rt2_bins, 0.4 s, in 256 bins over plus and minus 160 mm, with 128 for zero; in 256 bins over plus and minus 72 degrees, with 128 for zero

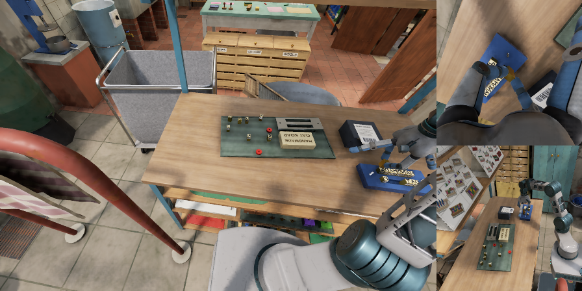R 454 -380 106, 0 1 -100, 99 -12 0, 14, tips 0 -16 157, 126 0 136, 0 17 158, -126 0 136. Base. Camera 14 174 652, 60 9 -79, 15 -99 0

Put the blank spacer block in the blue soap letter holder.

0 104 76 114 128 128 138 255 128 128 128 128 128 128 128 128 128 128 128 128 128 128 128
